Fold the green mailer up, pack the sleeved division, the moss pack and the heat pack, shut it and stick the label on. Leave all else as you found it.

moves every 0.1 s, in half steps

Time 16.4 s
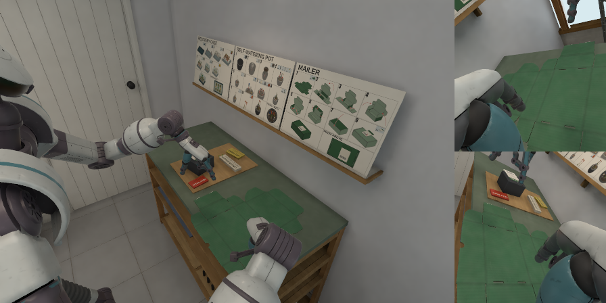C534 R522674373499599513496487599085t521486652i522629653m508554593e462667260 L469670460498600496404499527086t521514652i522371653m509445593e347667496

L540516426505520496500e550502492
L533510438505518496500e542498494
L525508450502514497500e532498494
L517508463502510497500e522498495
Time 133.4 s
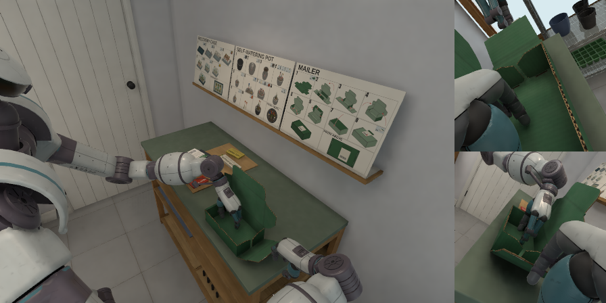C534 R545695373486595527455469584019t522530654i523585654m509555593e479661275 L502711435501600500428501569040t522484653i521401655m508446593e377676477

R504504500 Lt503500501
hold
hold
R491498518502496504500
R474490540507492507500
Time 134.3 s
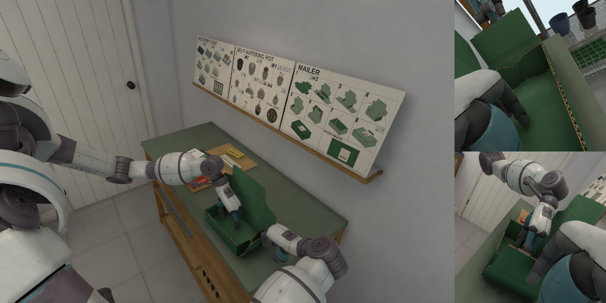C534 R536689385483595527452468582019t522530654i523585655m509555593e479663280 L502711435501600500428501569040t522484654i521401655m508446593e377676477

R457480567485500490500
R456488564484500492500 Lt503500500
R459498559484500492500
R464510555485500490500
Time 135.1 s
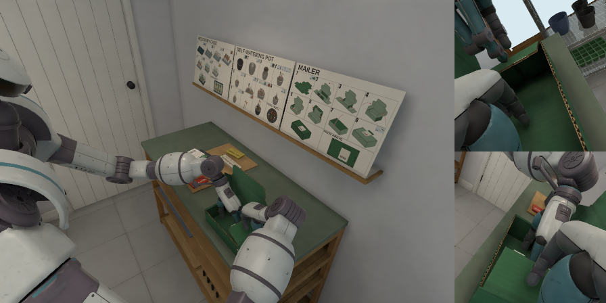C534 R522692405494599509449489585018t522530654i523582654m509555593e482665290 L502711435500600501428500570040t522484653i521400654m508446593e377675477

R502552501510498506500i499505501
R508548491512498508500 Li499496501
R510538488512500508500i500502500 Lt503500500
R509528489508500505500
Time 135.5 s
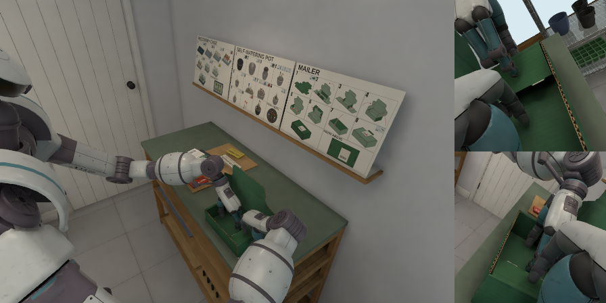C534 R522700404489598517449480583020t522530654i522588655m509555593e478669289 L502711435501600500428500570040t522484653i521400654m508446593e377675477

R507520493 Li500496501
Ri500499500
R504510498i500498500
Ri500497500
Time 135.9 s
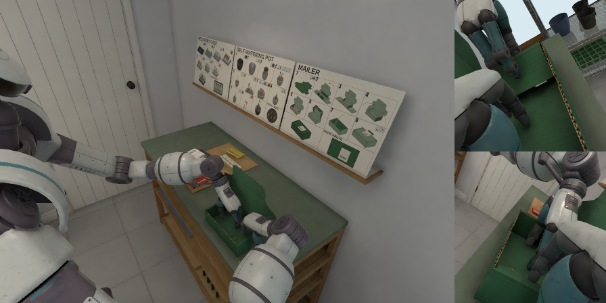C534 R522701404488597519449478583021t522530654i522589655m509555593e477669288 L502711435501600500428501570040t522484653i521400655m508446593e377676477

Ri500496500
hold
Ri501495500
Ri501495499
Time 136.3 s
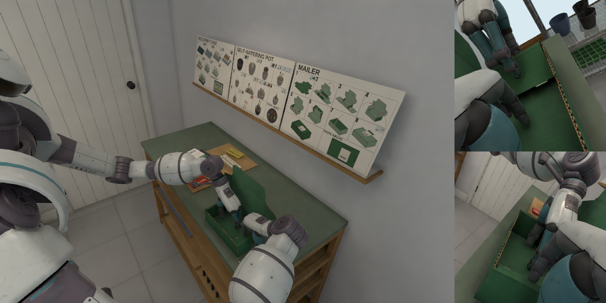C534 R522701404488597519449478583020t522530654i522588655m509555593e477669288 L502711435501600500428501569040t522484653i521400655m508446593e377676477

R506508499t500504500i501497500 Lt503499501
R506510499t500506500 Li499496500
R507512500i500498500
R507514500497500501500t500505499
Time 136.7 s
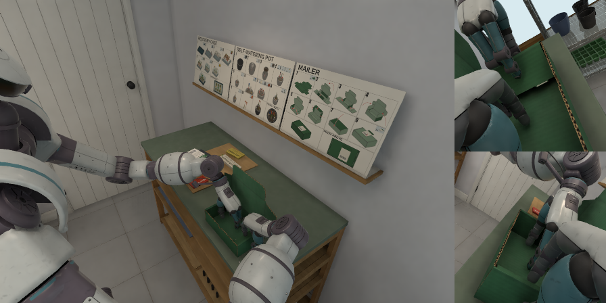C534 R522702404488597519449478583015t522535654i523587655m509555593e477669288 L502711435501600500428500569040t522483653i521400655m508446593e377675477

Rt500505499
R507510500498500499500t500504500 Li500497500
R507510500498500499500
Rt499502500
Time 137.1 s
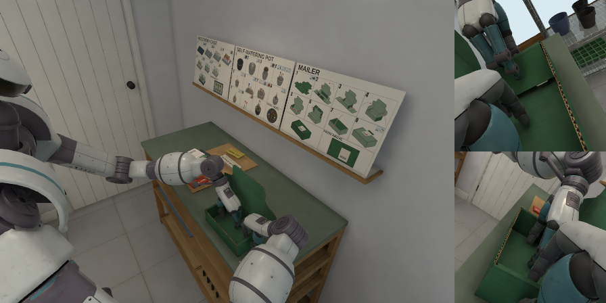C534 R522703404488598518449479583010t522540653i522587655m509555593e477669289 L502711435501600501428500569040t522483654i521400654m508446593e377675477

Rt499504500
Lt503500500
Rt500503500
Rt501504498i501491498m500500499
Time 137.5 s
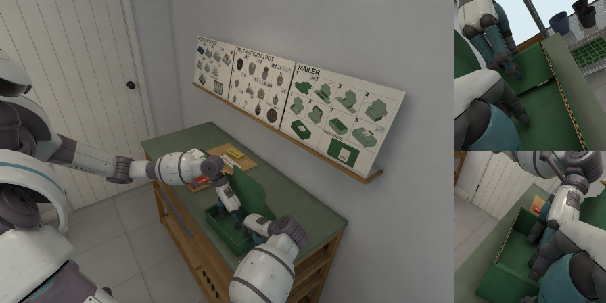C534 R522703404488598518449479583008t521542653i522587655m509555593e477669289 L502711435501600500428500569040t522484653i521400654m508446593e377675477

Rt502515495i503479495m500500496 Li499498501
Rt503526489i505469490
Rt503528489i505470490m500500496
Rt503528489m500500496 Lt503499500
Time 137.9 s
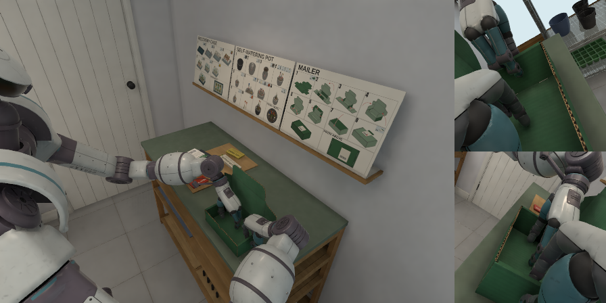C534 R523703404489598518449479583000t522546652i524578654m509555589e477669289 L502711435501600500428501570040t522484653i521401655m508446593e377676477

Rm500500496
Rm500500496 Lt503498500
Rm500500496 L497532501501498503500i500496500
hold
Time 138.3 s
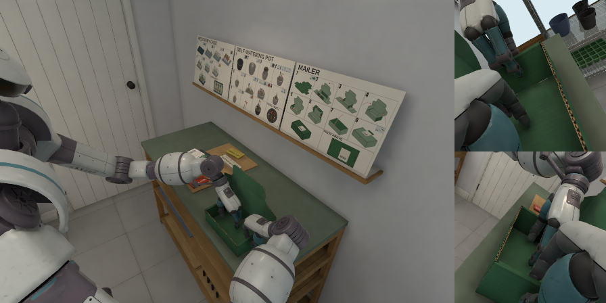C534 R523703403489598518449479583000t522546652i524578654m509555584e477669289 L502711435501600500428501570040t522484653i521401655m508446593e377676477

Rm500500496
R502504504497500498500
R501510506487500491500
R501514506482500491500m500501498 Lt503498501
